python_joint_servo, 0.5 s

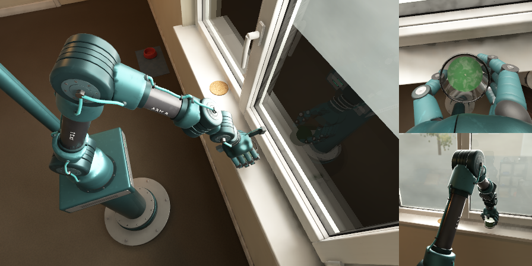R joints 18 26 110 -6 18 80, 622 -164 104, 46 -4 -89, -9 -100 0, 71, tips 0 -47 144, 35 29 146, 12 42 147, -12 43 147, -35 35 146. Camera 352 -446 851, 15 48 -86, 95 -32 -1
arm.servo_j([0.321, 0.446, 1.915, -0.108, 0.313, 1.397])
arm.gripper.move(0.071)
arm.move_thumb(0.000, -0.047, 0.144)
arm.move_index(0.035, 0.029, 0.146)
arm.move_middle(0.012, 0.042, 0.147)
arm.move_ring(-0.012, 0.043, 0.147)
arm.move_little(-0.035, 0.035, 0.146)

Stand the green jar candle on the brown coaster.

arm.servo_j([0.070, 0.418, 1.960, -0.033, 0.287, 1.536])
arm.gripper.move(0.056)
arm.move_thumb(0.000, -0.010, 0.135)
arm.move_index(0.035, 0.022, 0.145)
arm.move_middle(0.012, 0.020, 0.144)
arm.move_ring(-0.012, 0.021, 0.144)
arm.move_little(-0.035, 0.020, 0.143)
